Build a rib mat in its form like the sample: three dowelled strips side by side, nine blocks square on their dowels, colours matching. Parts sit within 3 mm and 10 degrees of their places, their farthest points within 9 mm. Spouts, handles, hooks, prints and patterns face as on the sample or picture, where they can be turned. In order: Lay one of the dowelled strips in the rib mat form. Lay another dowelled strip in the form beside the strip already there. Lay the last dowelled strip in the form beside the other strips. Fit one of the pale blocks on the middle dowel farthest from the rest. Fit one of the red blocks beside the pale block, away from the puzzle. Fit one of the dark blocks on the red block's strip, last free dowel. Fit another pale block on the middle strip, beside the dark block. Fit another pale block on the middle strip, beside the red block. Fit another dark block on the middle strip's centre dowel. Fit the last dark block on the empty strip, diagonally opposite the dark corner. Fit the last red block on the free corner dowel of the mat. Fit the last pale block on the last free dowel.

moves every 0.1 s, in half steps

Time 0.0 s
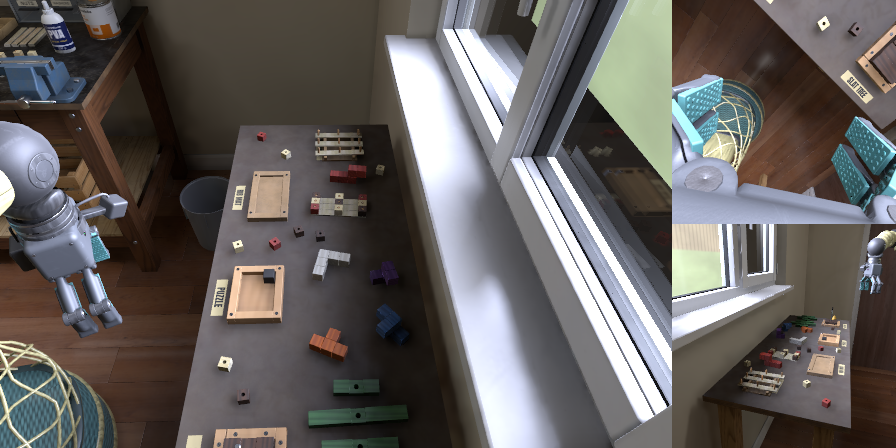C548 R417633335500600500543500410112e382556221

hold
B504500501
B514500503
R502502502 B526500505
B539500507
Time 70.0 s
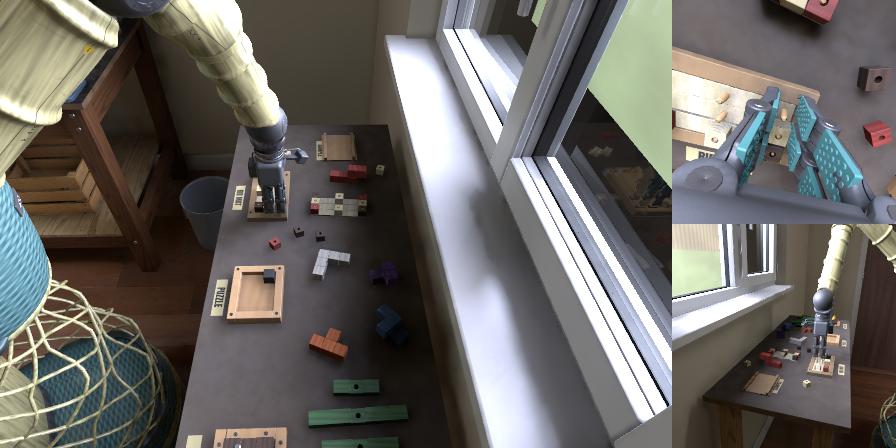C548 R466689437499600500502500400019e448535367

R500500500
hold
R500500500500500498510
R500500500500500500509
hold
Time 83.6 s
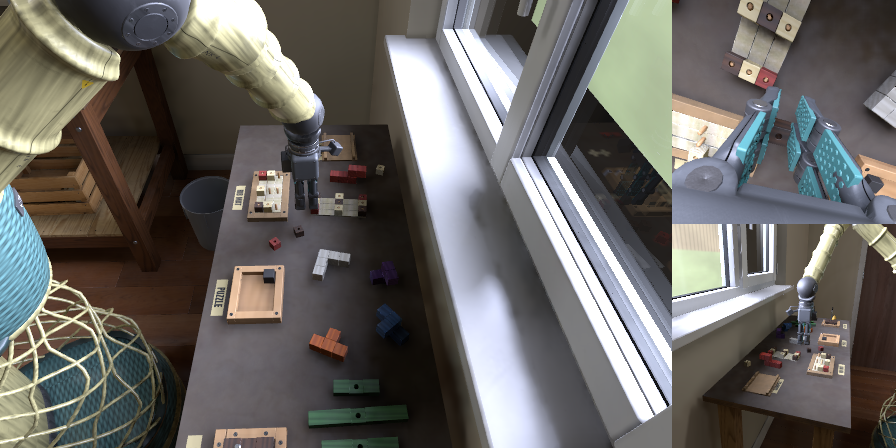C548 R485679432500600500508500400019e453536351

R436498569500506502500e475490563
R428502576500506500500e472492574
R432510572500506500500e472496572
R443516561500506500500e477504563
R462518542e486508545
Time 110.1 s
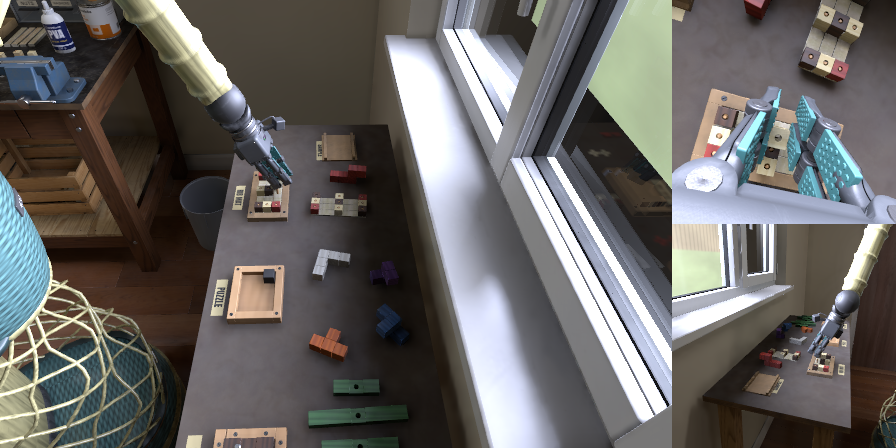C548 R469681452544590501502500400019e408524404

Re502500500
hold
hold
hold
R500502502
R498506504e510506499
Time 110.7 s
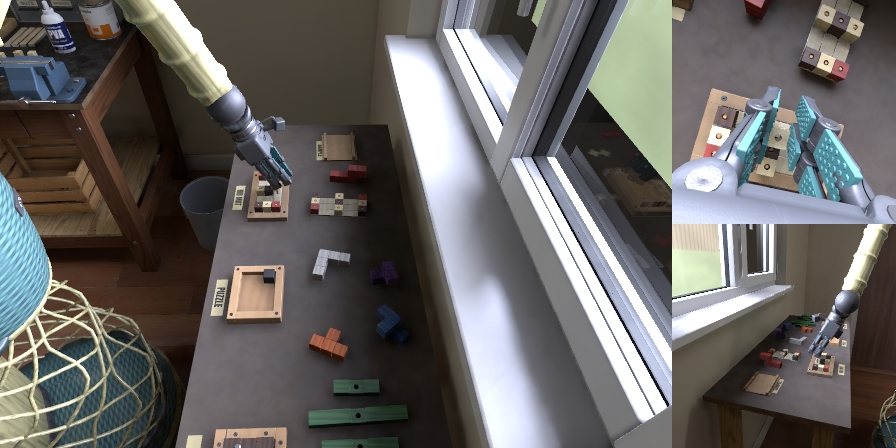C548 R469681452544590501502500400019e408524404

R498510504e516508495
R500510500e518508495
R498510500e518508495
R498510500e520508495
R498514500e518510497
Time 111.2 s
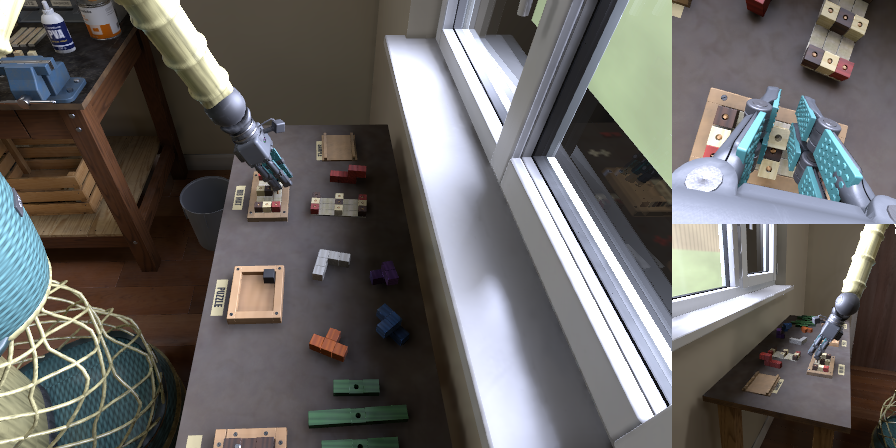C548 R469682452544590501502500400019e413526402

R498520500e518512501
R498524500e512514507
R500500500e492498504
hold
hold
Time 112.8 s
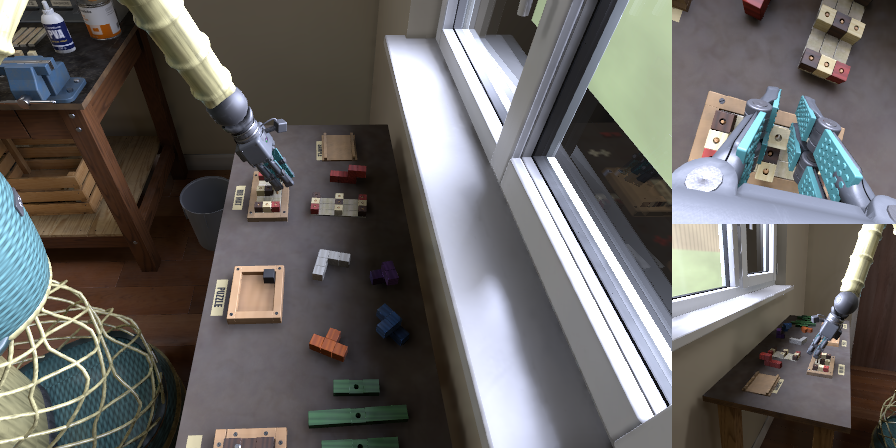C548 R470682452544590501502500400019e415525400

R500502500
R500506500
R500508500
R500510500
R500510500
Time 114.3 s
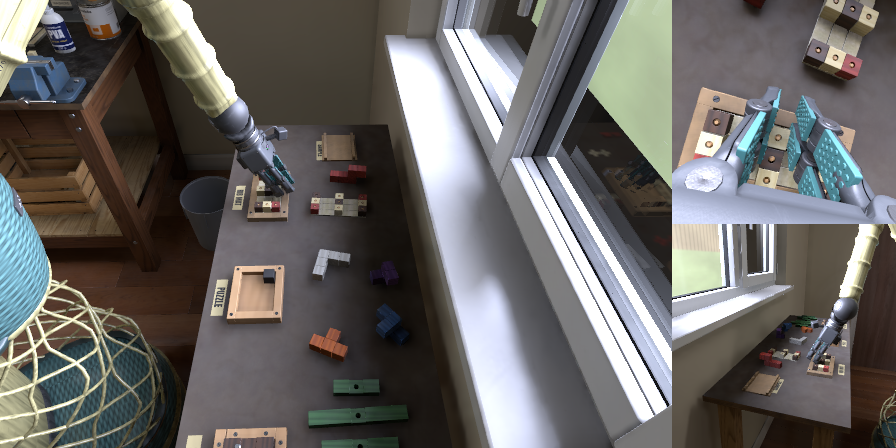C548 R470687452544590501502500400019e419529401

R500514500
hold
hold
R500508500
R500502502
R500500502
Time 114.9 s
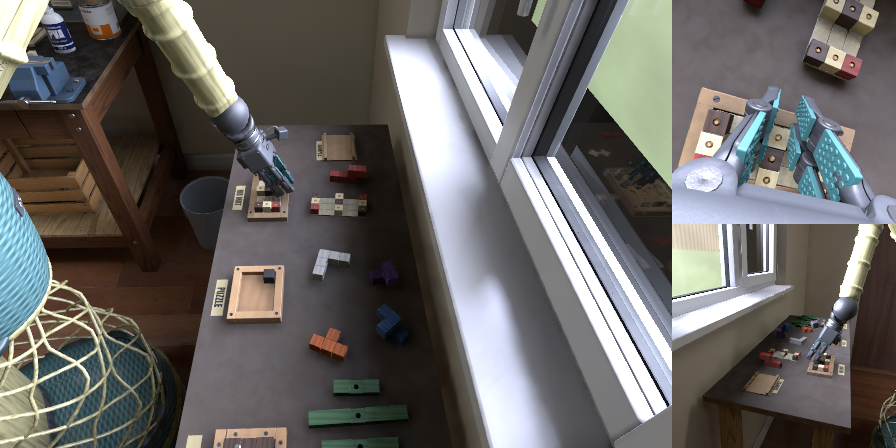C548 R470687452544590501502500400019e419529400

R500500502500500500510
R500500500500500500509
hold
hold
R500498500
R500488500
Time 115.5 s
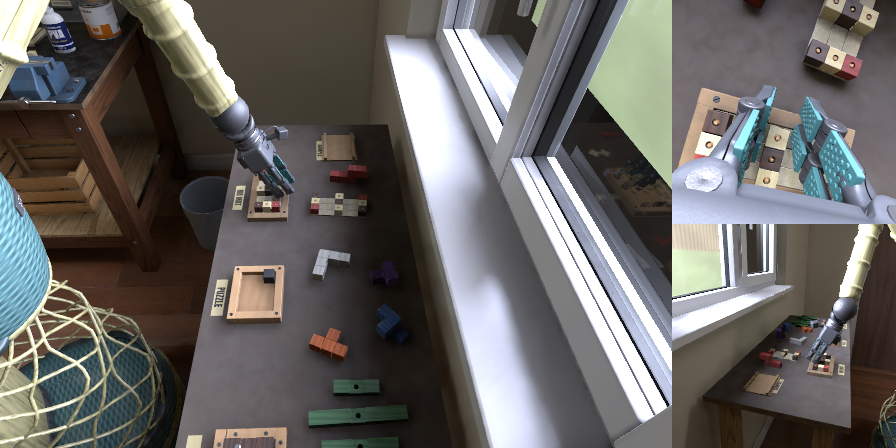C548 R470687452544590501502500400028e419529400

R498472500500500500505
R494448500500500504500e519472443
R488430499501502510519
R478430497499502522500
R466438500500500532519
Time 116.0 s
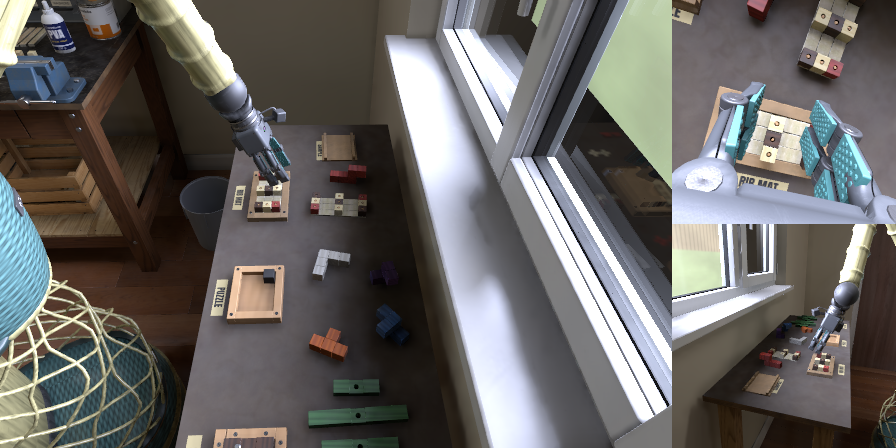C548 R467673452537593500501500400048e426523383

R462450500500498536500e590518383
R462458500498500536516e583530398
R464464500498500534500
R466468500500500530506
R476474499501500524500
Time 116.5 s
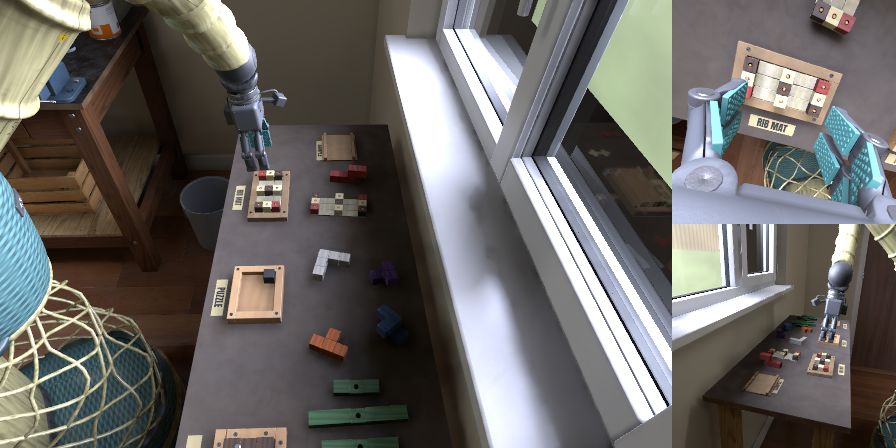C548 R458662452507600500502500400080e444528359

R484486499501500516500
R492496500
hold
hold
hold
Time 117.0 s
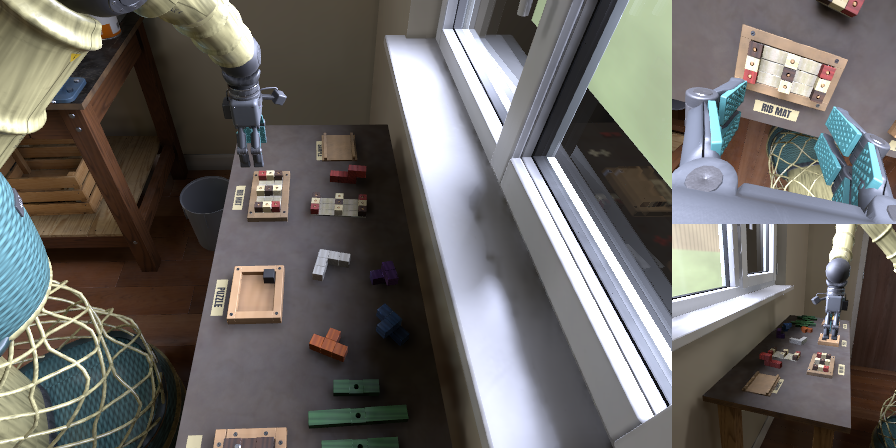C548 R455660452500600500502500400080e447530355

hold
hold
hold
hold
hold
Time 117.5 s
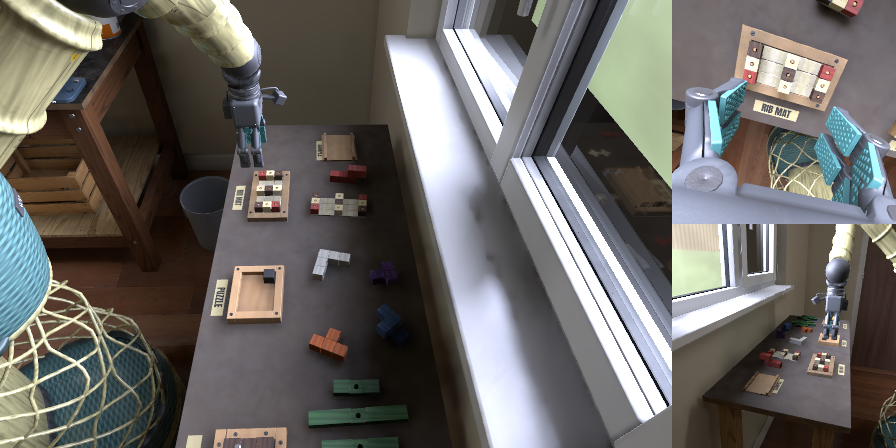C548 R456660452500600500502500400080e447531355

hold
hold
hold
hold
hold
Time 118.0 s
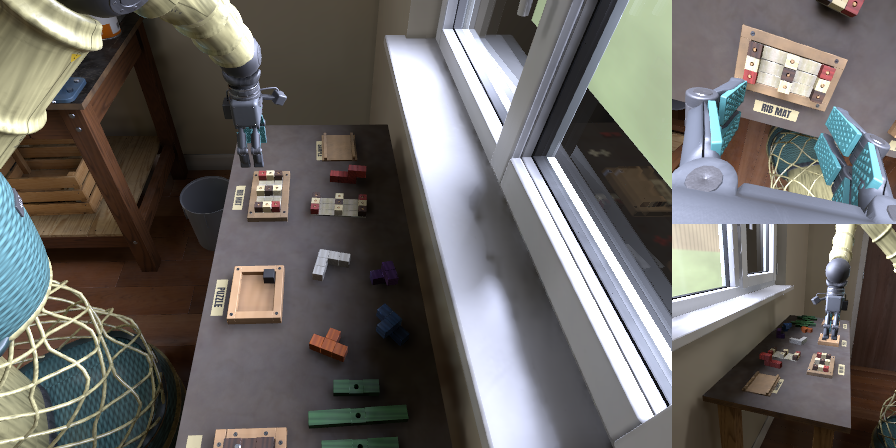C548 R456660452500600500502500400080e447531355

done
